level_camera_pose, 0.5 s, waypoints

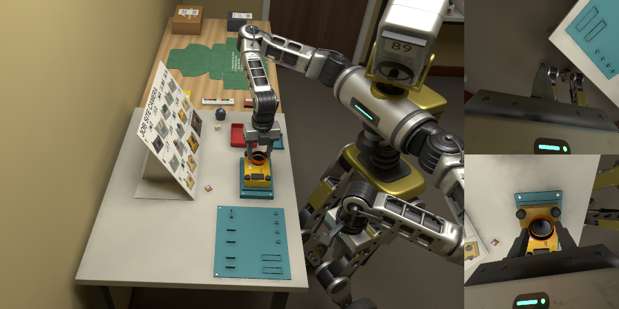R 121 857 961, 0 100 0, 99 0 16, 52. L 293 819 554, 0 100 0, -44 0 90, 0. Base. Camera 942, 3 67 74, 100 -4 0
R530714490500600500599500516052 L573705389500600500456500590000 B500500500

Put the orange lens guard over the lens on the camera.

R530716490500600500599500516042
